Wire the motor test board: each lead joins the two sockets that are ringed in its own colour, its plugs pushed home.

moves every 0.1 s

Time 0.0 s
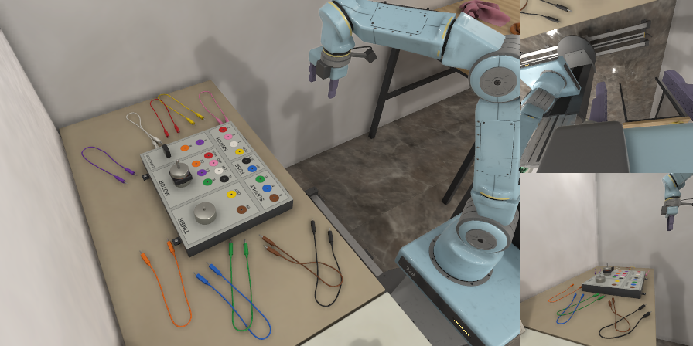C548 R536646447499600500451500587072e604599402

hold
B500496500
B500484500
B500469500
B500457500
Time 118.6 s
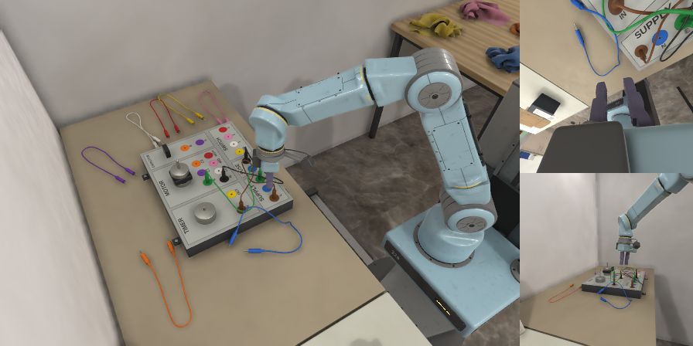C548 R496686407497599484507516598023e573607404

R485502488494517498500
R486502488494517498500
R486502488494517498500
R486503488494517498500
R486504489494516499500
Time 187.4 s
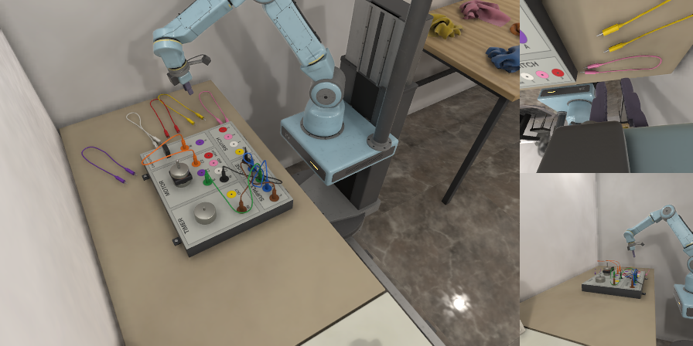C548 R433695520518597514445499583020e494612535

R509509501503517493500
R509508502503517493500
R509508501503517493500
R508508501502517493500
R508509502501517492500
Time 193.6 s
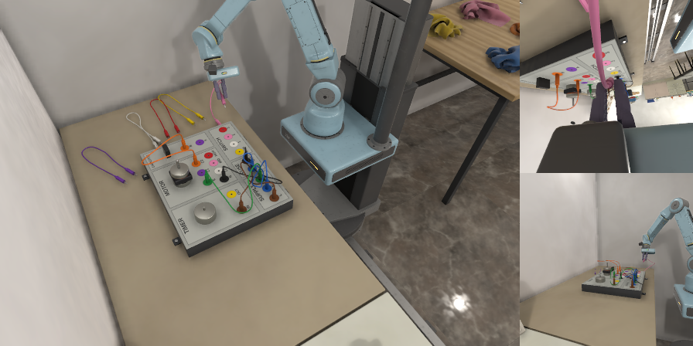C548 R458695512516584448595501531010e511602536

R496472471518501506500
R495478466518501506500
R495484463518501506500
R494489460518502505500
R494494459518502505500
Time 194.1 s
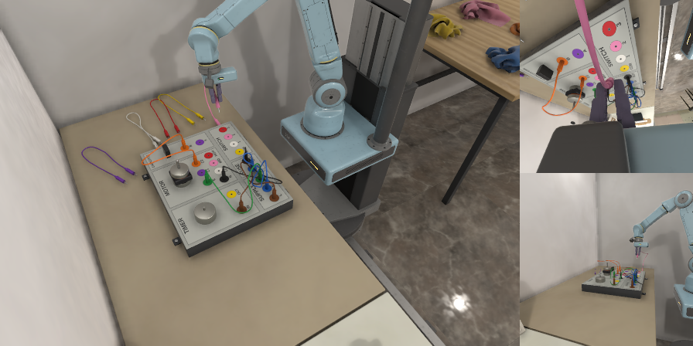C548 R456686493506598479596500529010e522598523

R494497460517501505500
R495500459517501506500
R495503460518502506500e484508477
R496508461518502505500
R495514464518502505500
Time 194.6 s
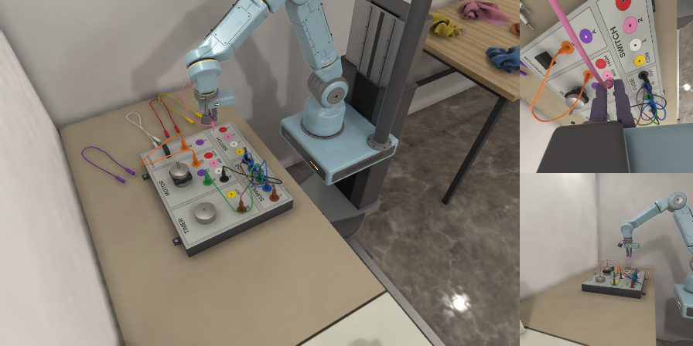C548 R453687471496599513596500526010e515602511

R497521468518501505500
R498527474518501505500
R499532479518501505500
R499533483517501505500
R500526490514501504500
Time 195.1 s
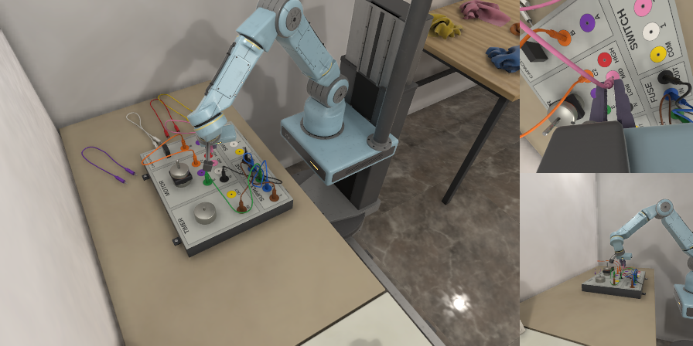C548 R452703459488589544597501524010e505613489

R501518495510501502500
R501511498506501501500
R500506499
hold
R500500501
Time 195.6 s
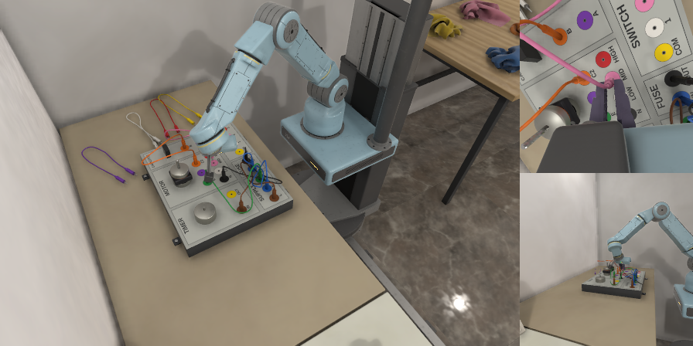C548 R453707458487585551597501523010e503617482

hold
hold
hold
hold
hold
hold
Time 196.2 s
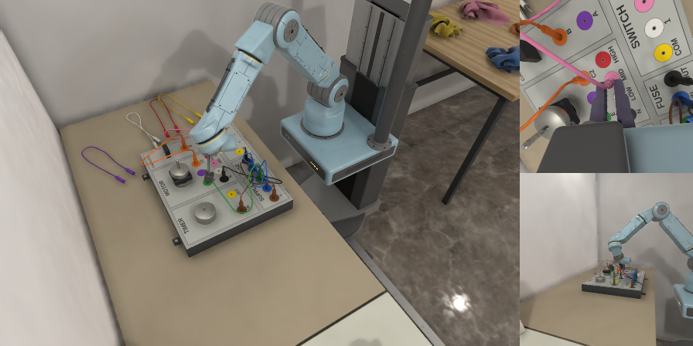C548 R453707458487585551597501523010e503617482

R501503500
R501506500
R500507499
R500506499
R500506500
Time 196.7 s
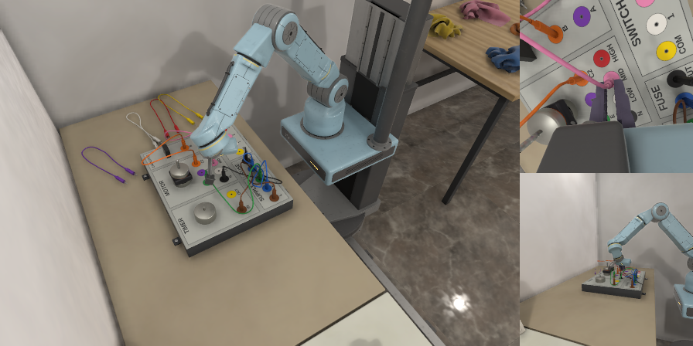C548 R453710458487585551597501523010e503618481

R500507500
hold
hold
hold
R500507500
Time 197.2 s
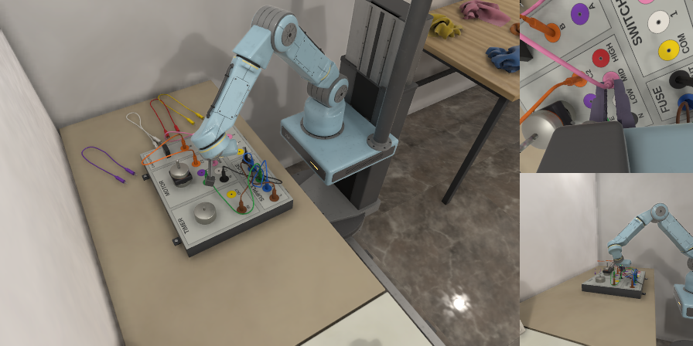C548 R453711458487585551597501523010e502619481

R500513500
R500513500
R500510500499499500500
R500506500
R500503500500500500500
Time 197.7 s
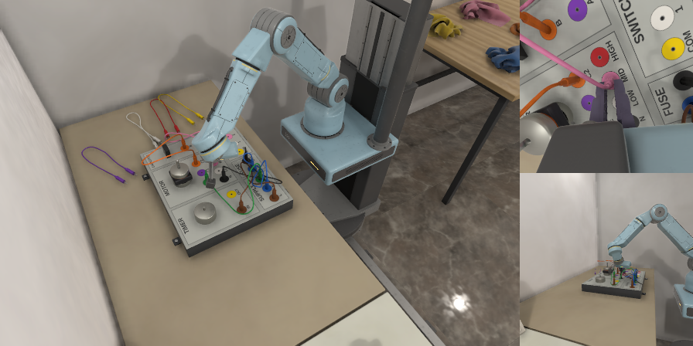C548 R453714458487585551597501524010e501620480

R500502500
hold
hold
R500502500499500500510
hold
R500502500500500500500
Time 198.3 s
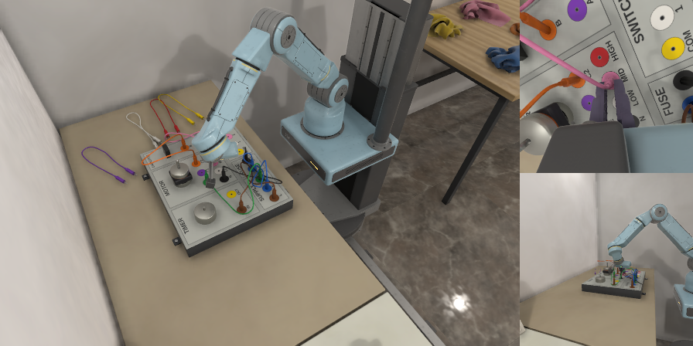C548 R453714458487585551597501524010e501620480

hold
hold
hold
hold
hold
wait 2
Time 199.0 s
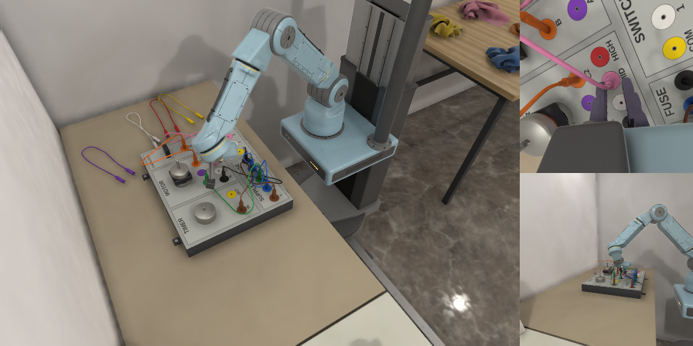C548 R453714458487585551597501524021e501620480

R500497499
R500492497
R500484494497497499500
R499478492494494498517
R498472495492490498500
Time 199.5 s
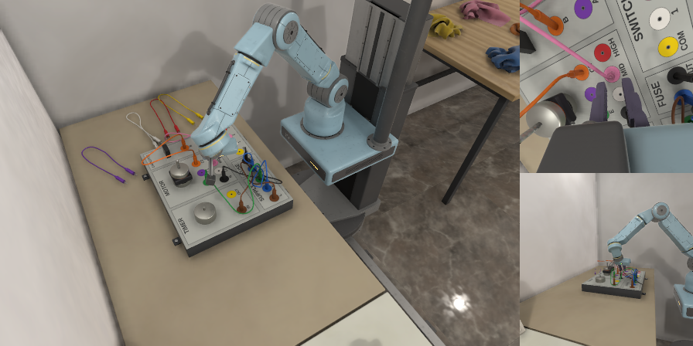C548 R453708456486587547596500528023e503617482

R498472500490487497500
R499473506489487495500
R498474511489487494500
R497478516489487494500
R497481521489486494500
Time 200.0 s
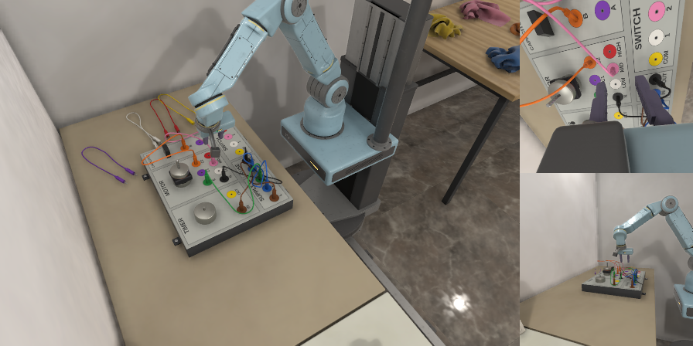C548 R452693460485596525586500550038e510607498

R497487524489486493500
R497490526490487492500
R497494528491487492500
R497496528491487492500e500496527
R497498529491486491500
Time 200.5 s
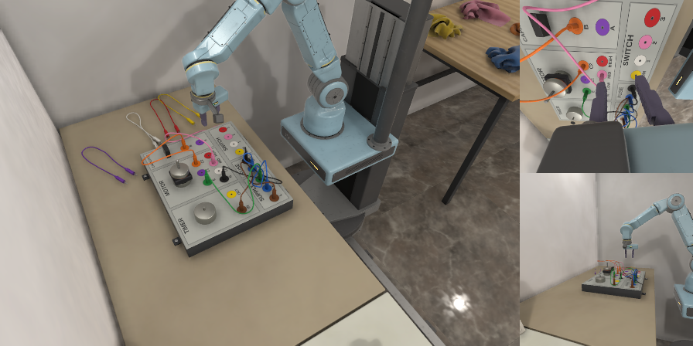C548 R450689474496600504571501571038e512602514

R496499529492486490500
R497501528492486490500
R497503529493486490500
R497506528494486489500
R497509526494486489500
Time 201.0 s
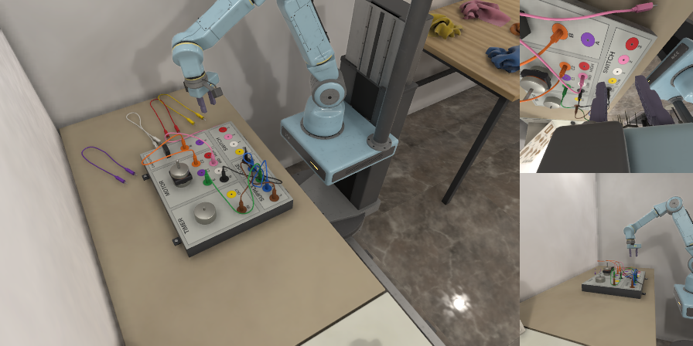C548 R448689489516598491550500587038e507604524

R497513526494487489500
R498517524495487488500
R498521519496486488500
R499524516496486488500
R500526513497486488500
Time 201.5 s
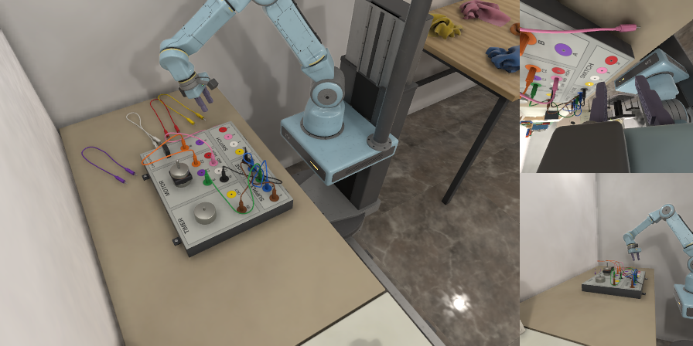C548 R447699501539591489526501596038e493612531

R500528510498486488500
R499527508499487488500
R500528507499487488500
R500528506499486488500
R500528506500486488500
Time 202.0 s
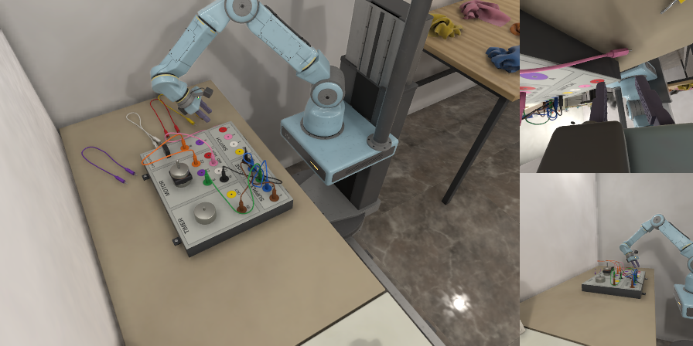C548 R447714506561579499500500600038e476627532

R500522503501490490500
R501515501501493493500e485518498
R500508500500496497500
R500504500
R500501500500500500500
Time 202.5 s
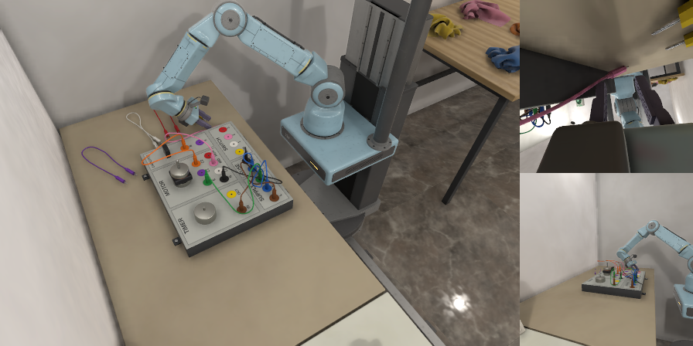C548 R447722506569572507489500599038e469635531

hold
R500500500
hold
hold
R503500501500499503500
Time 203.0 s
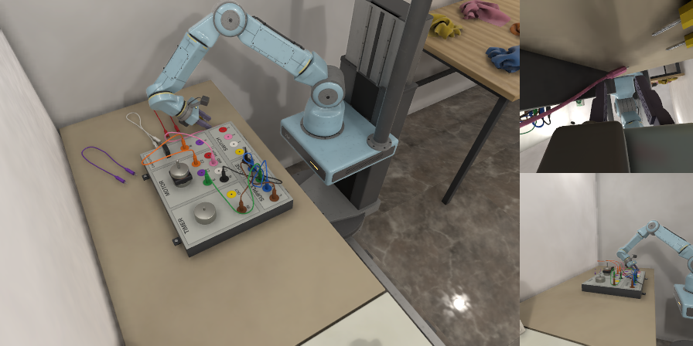C548 R447722507569572508489500599038e469635531

R507500502500499506500
R511500502499499509500
R512502503498499512500
R510505503498498513500
R507508502499498513500
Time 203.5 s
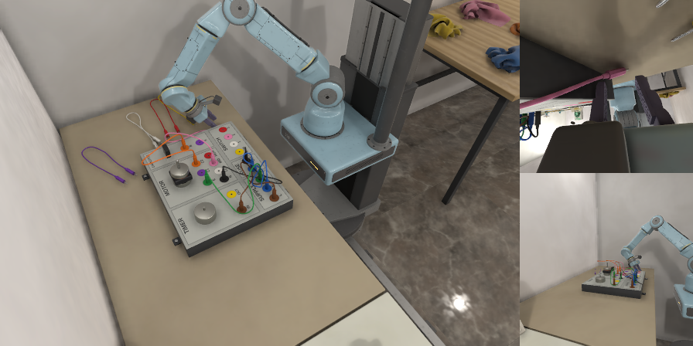C548 R452723508555583508486500599038e477626533

R503509500499499510500
R501509500499499507500
R500507500499499504500
R500504500
R500502500
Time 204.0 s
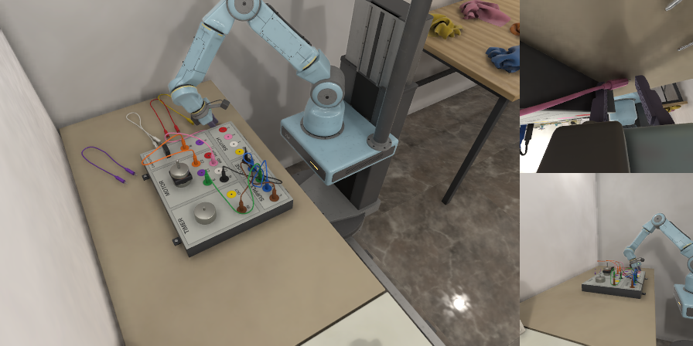C548 R453727508545589507484500599038e479623533

hold
hold
R500500500500500500462
hold
hold
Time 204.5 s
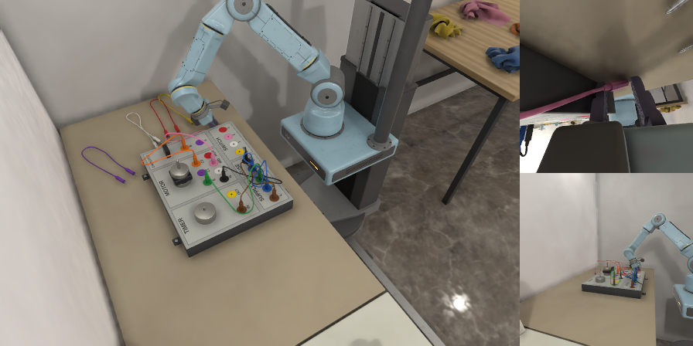C548 R453728508545589507484500599027e479624533

hold
hold
hold
hold
hold
R501498500
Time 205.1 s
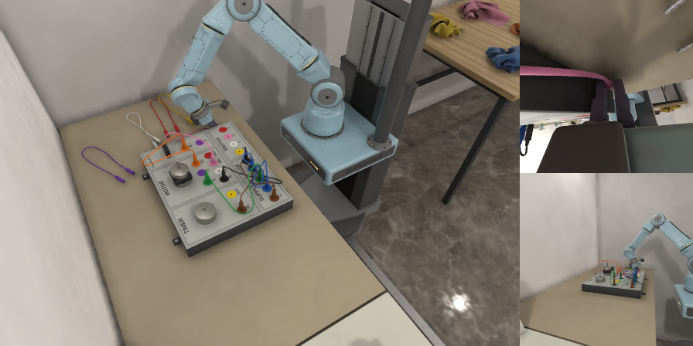C548 R453727508545589507484500599010e479624533

R501493500500501500500
R501485501500503502500
R501479501500506505500
R501475502499510508500
R501474501499513511500
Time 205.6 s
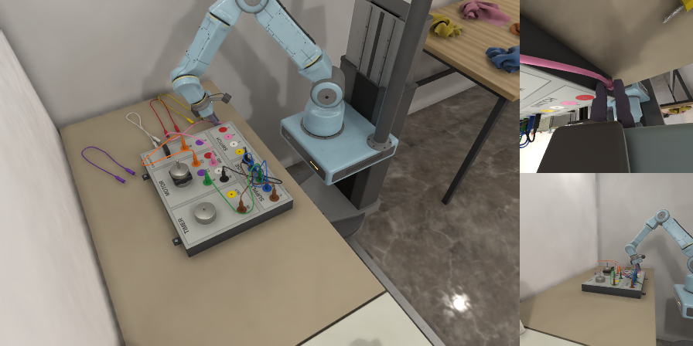C548 R453719508539592503493500600010e487617534

R502474501500514511500
R502473501501514512500
R501474501501514511500
R502473500501514511500
R502473500502514511500
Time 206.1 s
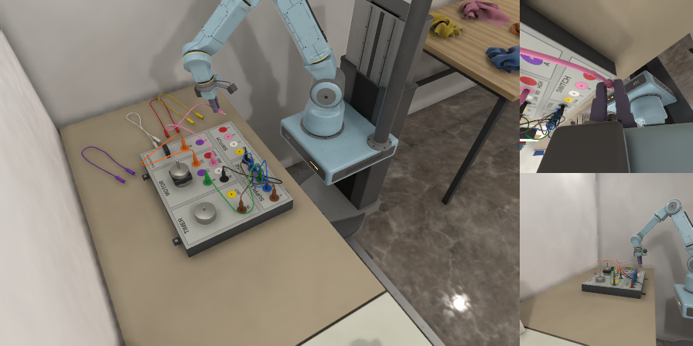C548 R454704509518598496520500598010e506604532

R503474499503514511500
R503474499504513511500
R503474497504513511500
R503475496505514511500
R504475495506514510500
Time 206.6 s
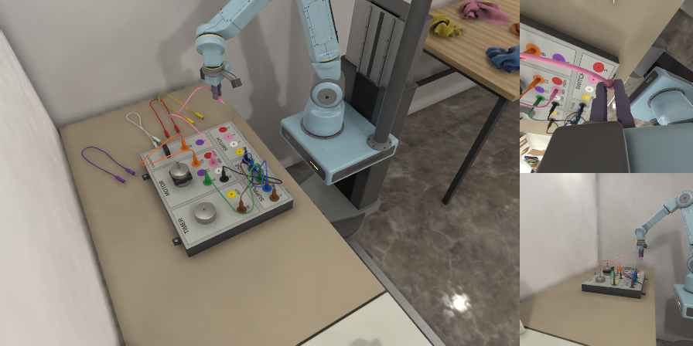C548 R456690508496600502545500589010e525597527

R504477492506513510500
R504480488506514510500
R505487483507514509500
R505496480507514508500
R505507481508514508500
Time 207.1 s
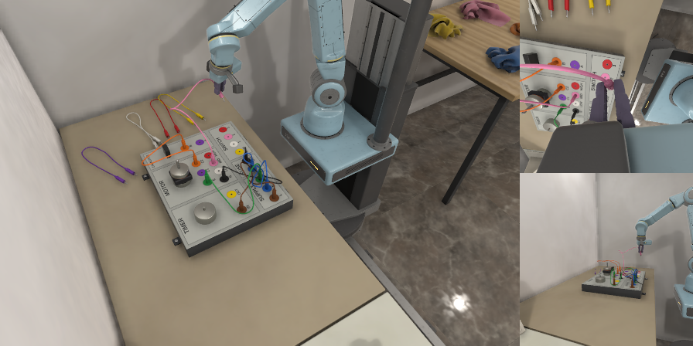C548 R459681501481597517566500575010e534595523

R505514484508514509500
R504518487508514508500
R505520490509514507500
R504521491509514507500e473508489
R503522492509514506500
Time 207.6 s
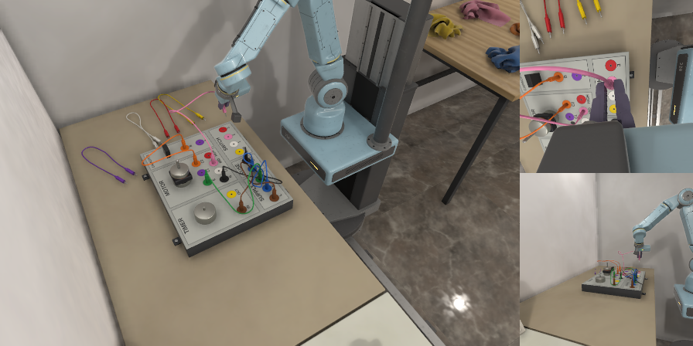C548 R461691494475589539584500555010e524598517

R502522494510514505500
R503522493511514505500
R503522494511514505500
R502522495510513505500
R501518497509511503500
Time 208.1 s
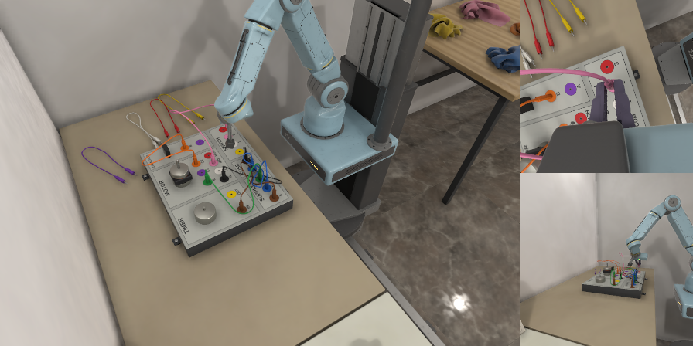C548 R462703490480577561595500531010e507606505

R501512498507508502500
R501507500503504501500
hold
R500501500
hold
hold
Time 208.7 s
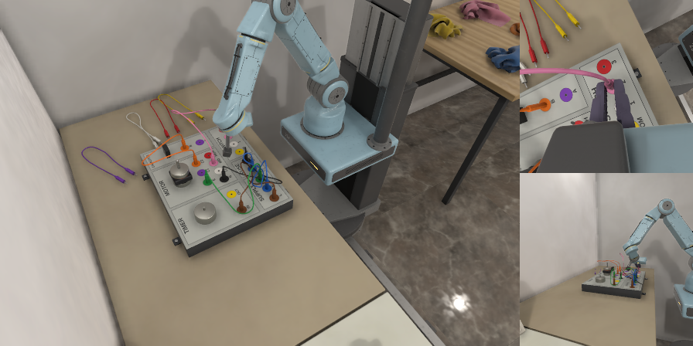C548 R463707490483572567597500524010e502610501

hold
R500502499503500501500
R500505499506500501500
R500507499
R500506500
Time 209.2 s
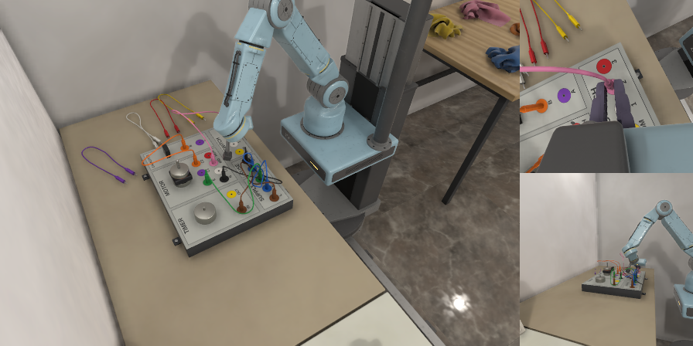C548 R463709490483568571597500524010e501612498

R501506500
R500506500
R500505499500500500500
R500502499
hold
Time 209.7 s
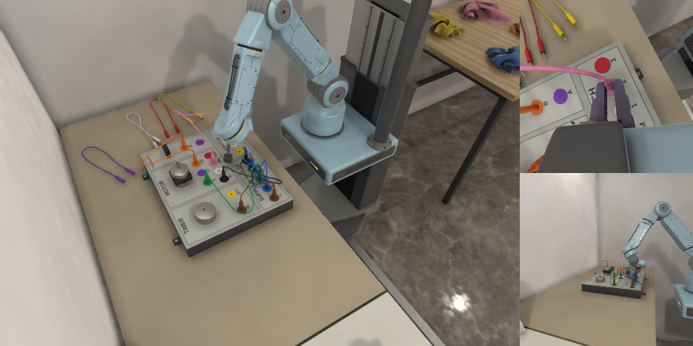C548 R463711490483568571597500524010e499613497

hold
R500507500
R500513500
R500512500499500500500
R500510501
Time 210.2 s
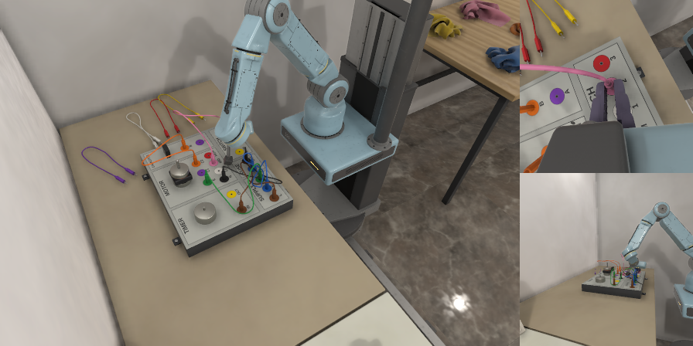C548 R463713490482567572597500524010e498615495

R500506501
R500503501
R500502501
hold
hold
R500502501500501500510
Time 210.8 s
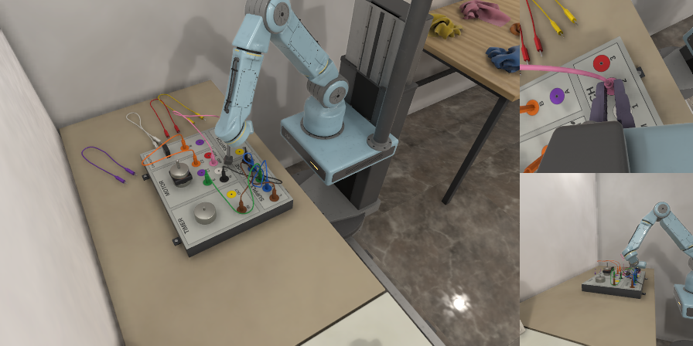C548 R463713490482568571597500524010e498614496

hold
hold
hold
hold
hold
R500496498e500499504
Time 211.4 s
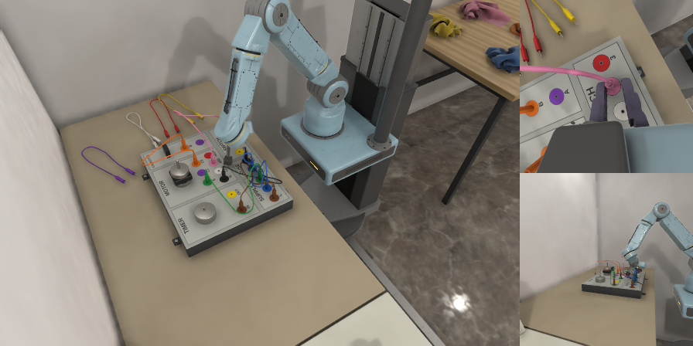C548 R463714490483568571597500523020e498615496

R500490494499500499500
R498480488496499499500
R496472486492498498497
R491467490488497497500
R486466496484497496500
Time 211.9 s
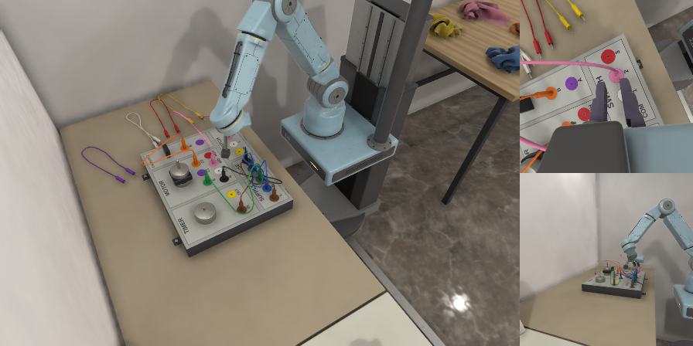C548 R461702484483576562597500526017e504609502

R478469501483497495500
R472474503483496495500
R467483505483496495500
R464488506482496495500
R462493506482497494500
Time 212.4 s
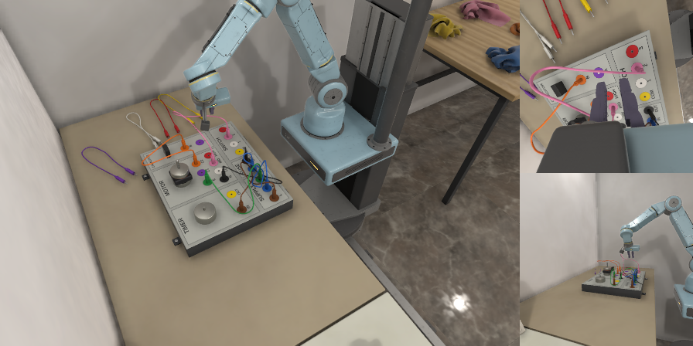C548 R446690486488594533594500533017e507605515

R461495506483497494500
R461498506483496494500e473513522
R462499506483496494500e470516524
R462501507483497493500
R463503506484496493500
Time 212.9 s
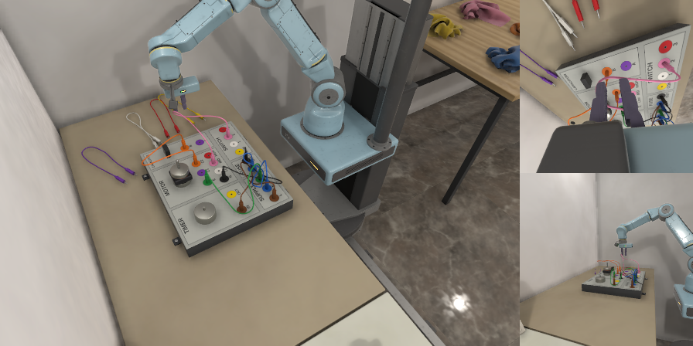C548 R424688489500600501592500539017e492612526

R462506506484496493500
R462508506483497493500
R464512506483497493500
R466517506484496492500
R470524504484496492500
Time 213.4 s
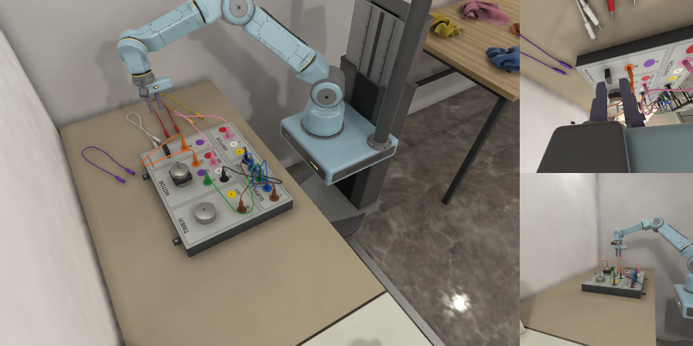C548 R405693492515595471589500546017e472632535

R475530503484497492500
R483533503484497492500
R487537501483496491500
R489539501484496491500e476556509
R491537501485497491500
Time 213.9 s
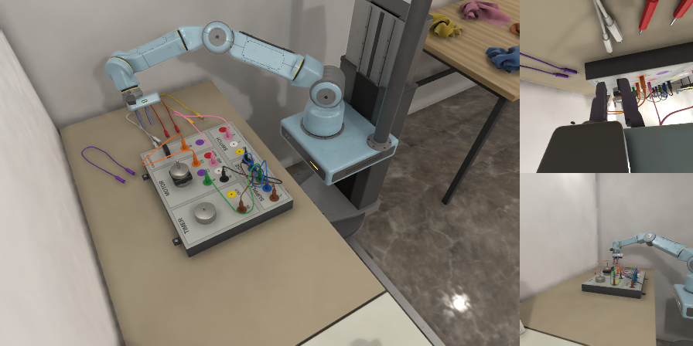C548 R395711493532578446585500552017e456660540

R495529501488497492500
R498520500491498495500
R500511500
R500506501499500499500
hold
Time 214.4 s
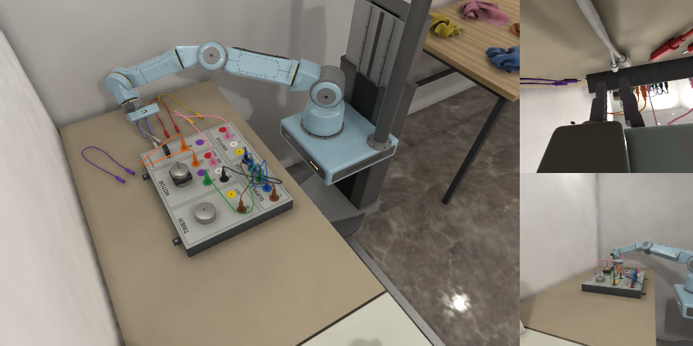C548 R393721494540567437584500554017e452674540

hold
hold
R505502496496500498500
R510505492492501495500
R510510492490501494500
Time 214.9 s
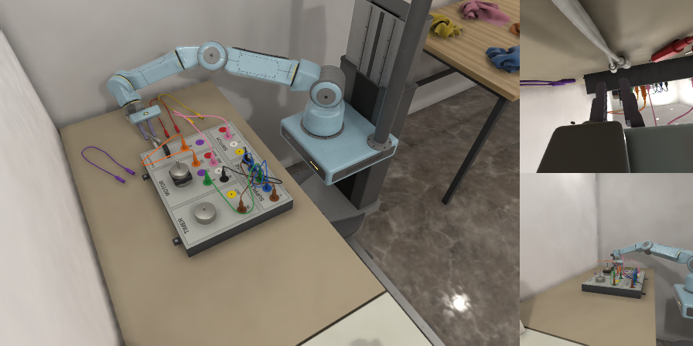C548 R395722492542562434584500554017e452675542

R507514492490501494500
R504513495494500496500
R502508498
R501509499500500500484
hold
